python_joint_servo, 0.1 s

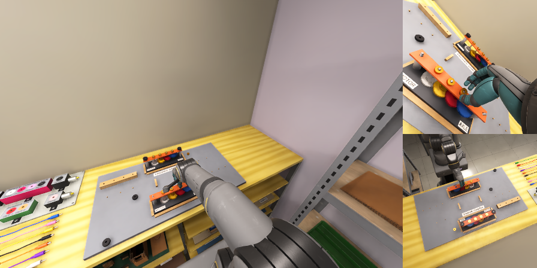R joints 14 -18 20 135 6 25 1, 409 52 105, 0 0 -100, 100 2 0, 20, tips 12 23 105, 20 56 105, 5 55 105. Torso joints 507. Base. Camera 20 121 624, 76 -35 -55, -42 -91 0
arm.servo_j([0.241, -0.309, 0.346, 2.365, 0.105, 0.429, 0.022])
arm.gripper.move(0.020)
arm.move_thumb(0.012, 0.023, 0.105)
arm.move_index(0.020, 0.056, 0.105)
arm.move_middle(0.005, 0.055, 0.105)
torso.move(0.507)
base.move(0.000, 0.000, 0.000)

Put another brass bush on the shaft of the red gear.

arm.servo_j([0.221, -0.364, 0.320, 2.386, 0.127, 0.464, 0.001])
arm.move_thumb(0.013, 0.022, 0.105)
